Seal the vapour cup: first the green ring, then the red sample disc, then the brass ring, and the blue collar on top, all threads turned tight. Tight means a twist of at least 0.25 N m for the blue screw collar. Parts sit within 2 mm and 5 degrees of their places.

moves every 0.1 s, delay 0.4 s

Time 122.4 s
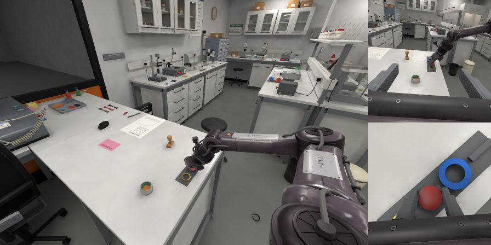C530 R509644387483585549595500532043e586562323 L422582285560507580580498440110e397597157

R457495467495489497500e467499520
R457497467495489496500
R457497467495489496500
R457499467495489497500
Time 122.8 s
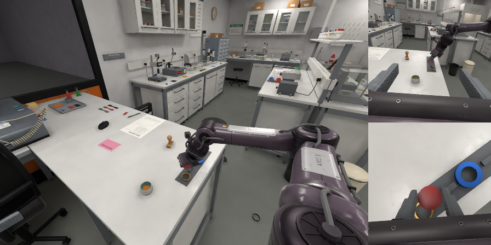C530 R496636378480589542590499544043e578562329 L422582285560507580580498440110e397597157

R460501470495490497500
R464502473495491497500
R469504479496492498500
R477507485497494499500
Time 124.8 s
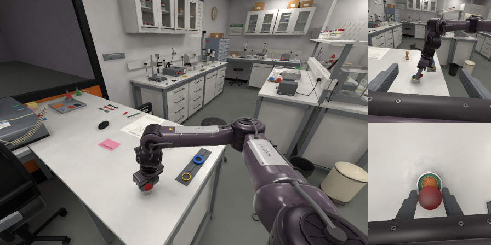C530 R458640354479596520570500572043e545564341 L422581285560507580580498440110e398597157

R497501503e492498500
R499500502e494499500
R499499501
hold
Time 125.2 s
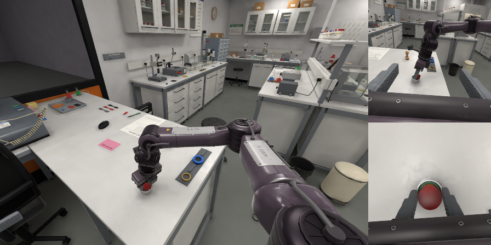C530 R456642356479596520570500572043e543565341 L422582285560507580580498440110e398596157

hold
hold
R501499499500500500514
hold
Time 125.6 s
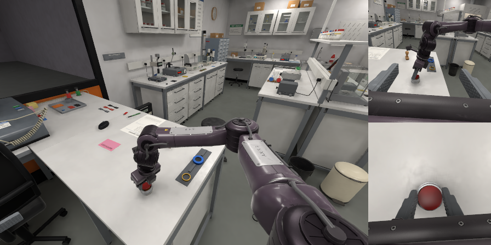C530 R454643358479596520570500572043e542564341 L422582285560507580580498440110e398597157

hold
hold
hold
hold
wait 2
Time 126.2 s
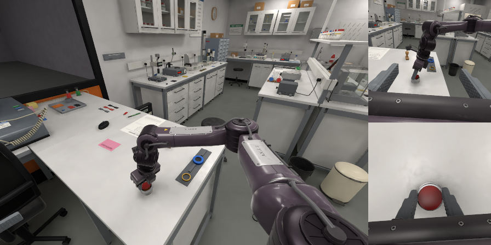C530 R454643358479596520570500572054e542564341 L422582285560507580580498440110e398597157

R503490500501501500500
R508482502501502501500
R521481507502504502500
R535486512503506502500
R545491515504508503500
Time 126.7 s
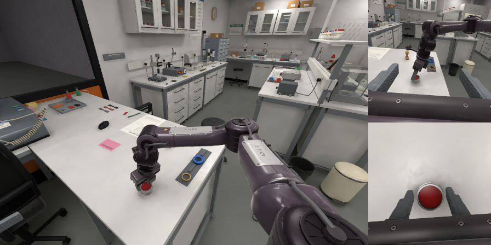C530 R455642357479596520570500572057e542564341 L422582285560507580580498440110e398597157

R550495517504509504500
R551498517504509504500
R550501517504508503500
R547503516504508502500
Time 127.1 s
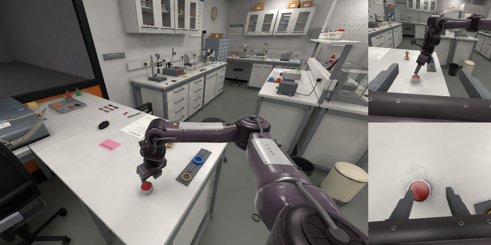C530 R466635361478594525575499566057e557562339 L422582285560507580580498440110e398597157

R542506514504507502500
R532511510504506502500
R520515506503505502500
R510514503502503502500
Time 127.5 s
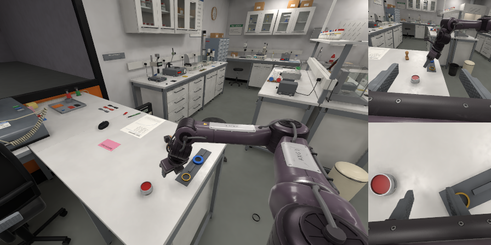C530 R488635369477591534583500556057e577562330 L422582285560507580580498440110e398597157

R503510501501502501500
R500504499
R500501498
hold
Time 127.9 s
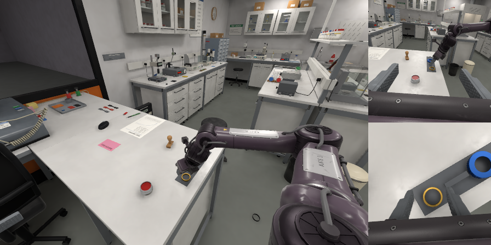C530 R499639373478589540587500549057e584562324 L422582285560507580580498440110e397597157

hold
R501504499
R501509498
R500510498
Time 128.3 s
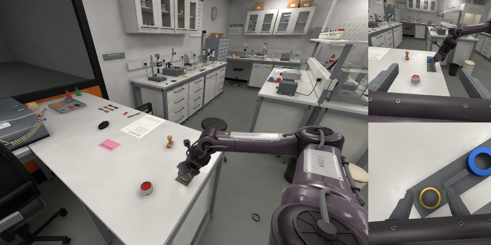C530 R500642373478588542588500547057e585562324 L422582285560507580580498440110e398597157

R500508499
R500505499
R501503499
R500502499
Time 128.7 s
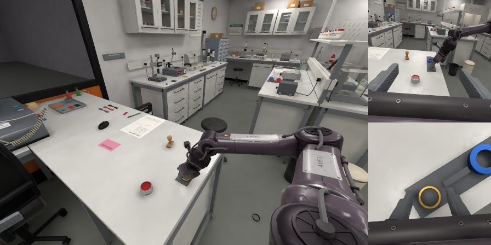C530 R500646373478588541588500547057e585563324 L422582285560507580580498440110e397597157

R500500499
hold
R500499499500500500482
hold
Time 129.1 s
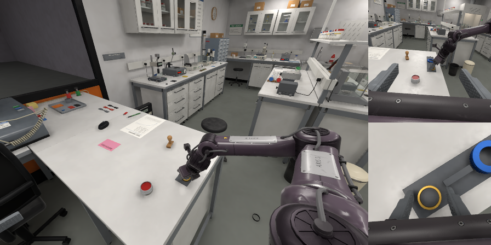C530 R500648373478588542588500547057e585563324 L422582285560507580580498440110e397597157

hold
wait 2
R501499499
hold
R500499499500500500495
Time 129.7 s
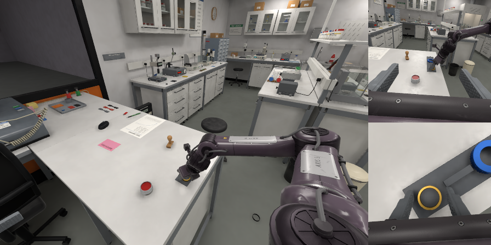C530 R500648373478588541588500547046e584563324 L422582285560507580580498440110e398597157

R500499499
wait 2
R500490499500499500500
R498480497500498500500
R488475492499496499500
R477475486497494498500e482495514
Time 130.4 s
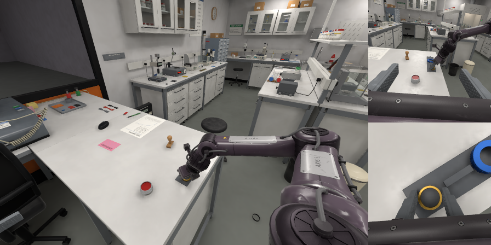C530 R500648373478588541588500547043e584563324 L422582285560507580580498440110e398597157

R465481480497493497500
R458488477497492497500
R455493475497491497500
R455495475497491498500
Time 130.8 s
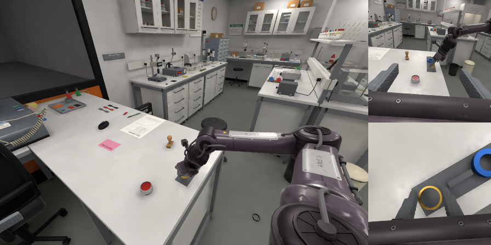C530 R494638370476589538585500553043e582561327 L422582285560507580580498440110e397597157

R458498476497492498500
R461500479497493498500
R468503484498494499500
R476506490499495499500
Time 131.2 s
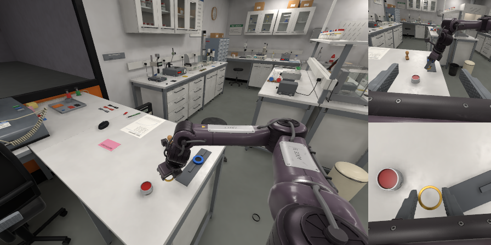C530 R475635360476592531577499563043e565562336 L422582285560507580580498440110e398597157

R486507496499496499500
R495507500
R500504501
hold
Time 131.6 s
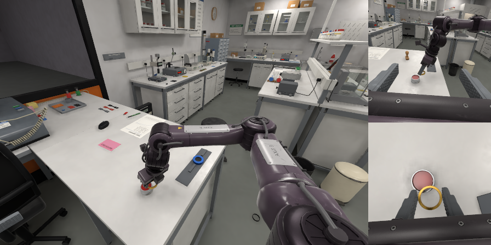C530 R460636353476594525571499570043e550563340 L422582285560507580580498440110e398597157

hold
hold
R497503502
R493507506
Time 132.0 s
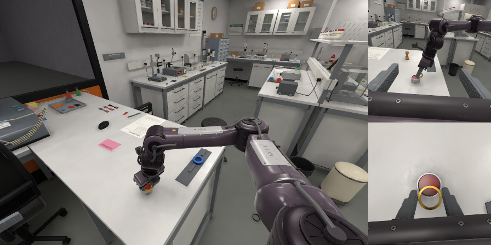C530 R459638354476594524570500572043e548564340 L422582285560507580580498440110e398597157

R492507507
R494505506
R496503504
R498501503
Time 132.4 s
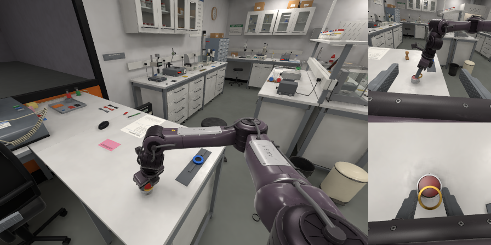C530 R457640355476594524570500572043e546564340 L422582285560507580580498440110e398597157

R499500501501500502500
R500500500503500503500
R502500499505500505500
R502500499505500506500
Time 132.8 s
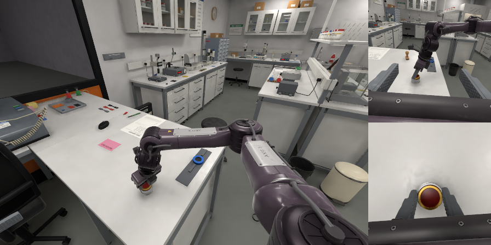C530 R455642358476594524570500572043e544565341 L422582285560507580580498440110e398597157

R501499499503500504500
R501499499
hold
hold
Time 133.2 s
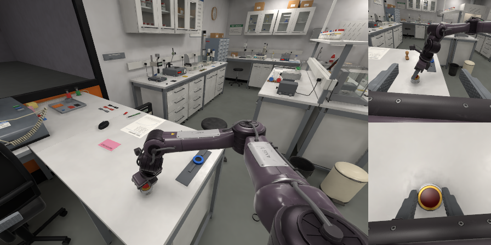C530 R455642358470591530570500571043e549566340 L422582285560507580580498440110e398597157

R501499499500500500514
R501499499
hold
hold
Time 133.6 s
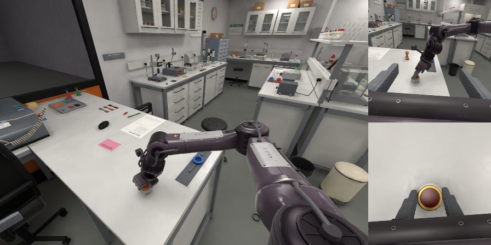C530 R455642358469590531570500572043e550566340 L422582285560507580580498440110e398597157

hold
hold
R502491500500498500519e499493500
R505482502499497499500
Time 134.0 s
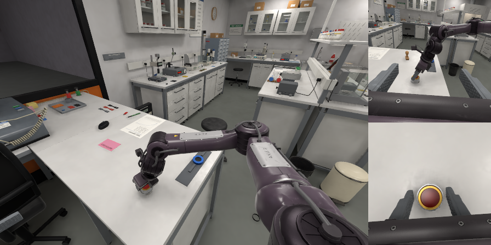C530 R454642358469590531570500572057e549566340 L422582285560507580580498440110e398597157

R514480508498493497500
R525483515497489495500
R534488522496487495500
R539494525495486494500
R541498526496485493500
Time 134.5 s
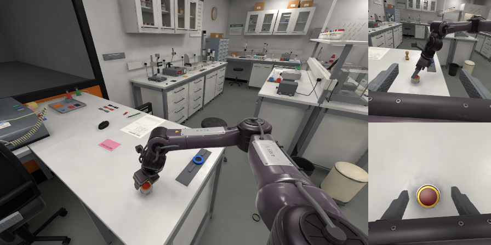C530 R457637359469591527565499576076e552563340 L422582285560507580580498440110e398597157

R540499526496485493500
R540500526497485493500
R541500526498485493500e502493499 Le499500502
R541501526498485492500e498487501
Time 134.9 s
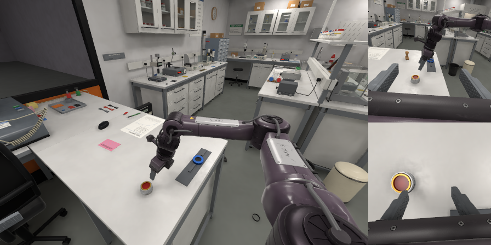C530 R473633370473595515547500588076e562560337 L422582285560507580580498440110e398597157

R541502526498486492500e493483502 Le498498501
R540503526499486492500e491483502
R540502527500485492500e487485503
R538503526500486493500e484488504
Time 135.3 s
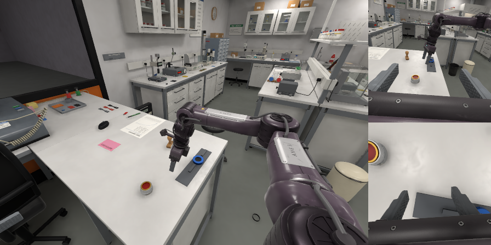C530 R492634381481598505526500597076e564557336 L422582285560507580580498440110e398597157

R534506523500487493500
R527510517501489494500
R519512511501492495500
R510511505501495497500
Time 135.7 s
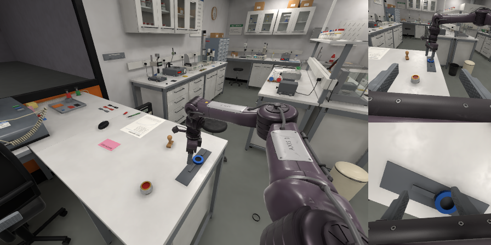C530 R510636393492600500504500600076e560550337 L422582285560507580580498440110e398596157

R503508500500497498500
R501504498
hold
R500499499501500500500
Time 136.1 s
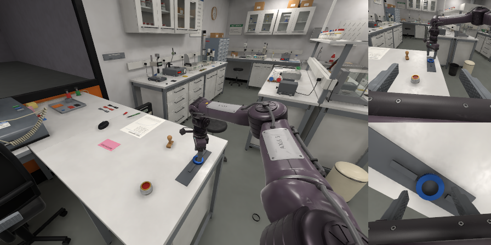C530 R518641399499600500491500600076e556551338 L422582285560507580580498440110e398596156

hold
hold
hold
hold
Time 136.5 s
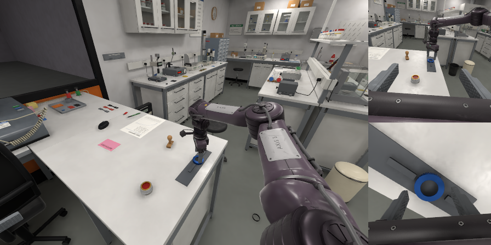C530 R519642399500600500490500599076e556551338 L422582285560507580580498440110e398597156

R500499498
hold
R500498498
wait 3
R500507498
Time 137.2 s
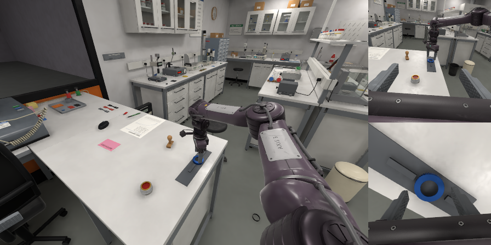C530 R518642399500600500490500599076e556551338 L422582285560507580580498440110e398597157

R500513498
R501512499
R501509499
R500506499
R500503498
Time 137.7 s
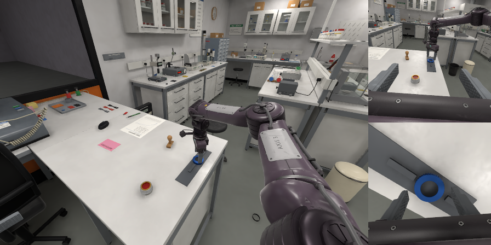C530 R518644399500600500490500599076e555552339 L422582285560507580580498440110e398597157

hold
hold
R501499499500500500474
hold
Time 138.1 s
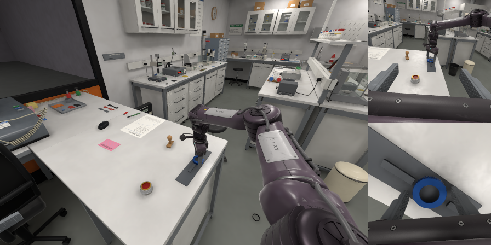C530 R518648399500600500490500599076e555554339 L422582285560507580580498440110e398597156

hold
hold
hold
hold
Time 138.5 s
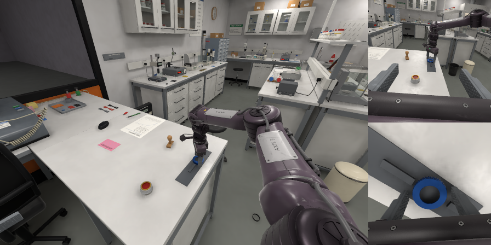C530 R518648399500600500490500599076e555554339 L422582285560507580580498440110e398597157

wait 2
R499490498500498500500
R496480496500496500500
R486475489500491500500
R475476481500486500500
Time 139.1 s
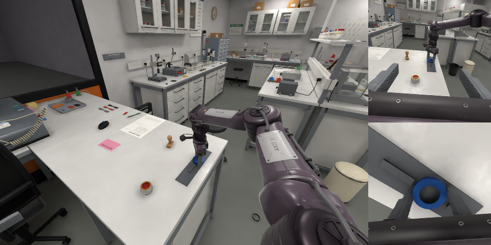C530 R518648399500600500490500599061e555554339 L422582285560507580580498440110e398597156

R465481475500483500500
R459487470500482500500
R456491469500482500500
R457492469500482500500e477492503
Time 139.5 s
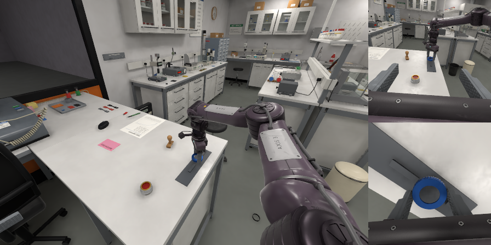C530 R514640396500600500479500598061e556550338 L422582285560507580580498440110e397597156

R457494469500482500500e473488502
R457495469500482500500e471485500
R457495469500482500500
R458496470500482500500
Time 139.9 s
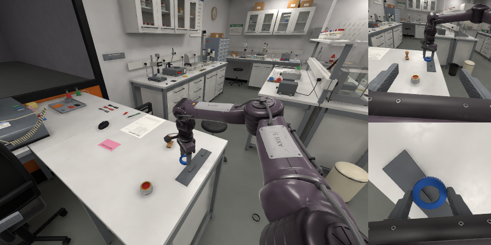C530 R495635384500600500453500588061e550546339 L422582285560507580580498440110e398596157

R460498471499482500500
R463498474499484501500
R470500478500487501500
R478502483500490500500
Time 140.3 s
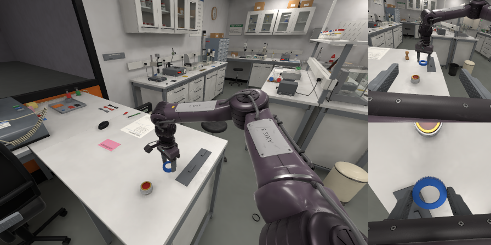C530 R476633371501600501430500572061e537541339 L422582285560507580580498440110e398597157

R487504489500493500500
R494505495500496501500
R499504498500498501500
hold
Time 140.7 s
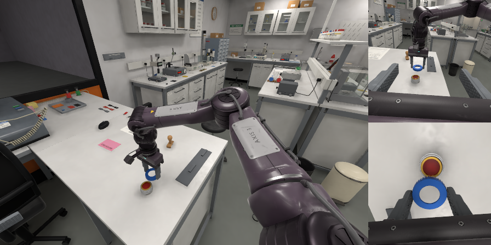C530 R460633361500600500416500554061e527541338 L422582285560507580580498440110e398597157

hold
hold
hold
hold
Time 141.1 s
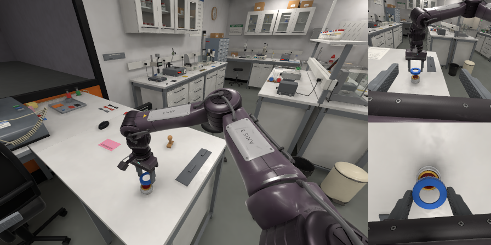C530 R457635359500600500413500549061e525542338 L422582285560507580580498440110e398597157

R502499501
R503499501
hold
hold
hold
